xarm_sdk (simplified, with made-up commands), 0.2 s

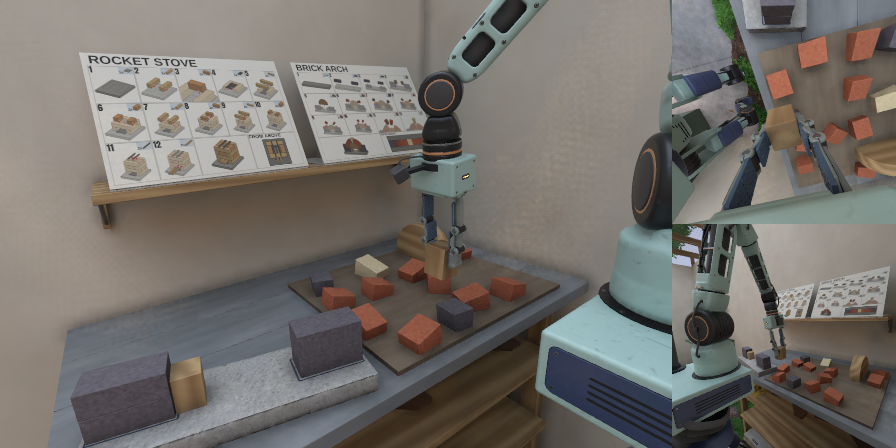R 353 27 981, 6 -12 -99, 100 1 6, 43. Base. Camera -68 524 1222, 81 -51 -27, -54 -84 -5
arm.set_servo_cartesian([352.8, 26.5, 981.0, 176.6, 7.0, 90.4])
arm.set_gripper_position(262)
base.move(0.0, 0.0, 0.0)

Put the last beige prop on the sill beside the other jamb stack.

arm.set_servo_cartesian([360.7, 89.6, 988.0, 176.6, 5.5, 88.4])
arm.set_gripper_position(208)
base.move(0.1, 0.0, 0.0)
